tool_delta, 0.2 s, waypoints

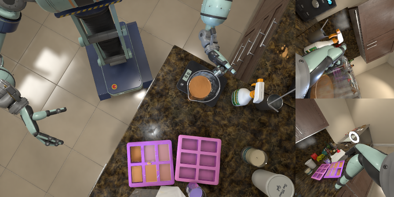R -307 723 -24, 87 49 -5, -4 -4 -100, 96, tips 15 -12 123, 21 106 124, 4 106 125, -13 107 122. L 294 828 169, -43 -20 -88, -90 -2 44, 0, tips 54 -100 78, 22 -41 59, 6 -43 52, -12 -43 50. Camera 1921, 1 99 10, 100 -1 0

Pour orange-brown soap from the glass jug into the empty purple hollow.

R500499499500500500500 L502486479495504497500t500500500i500499498m500499500r500499499
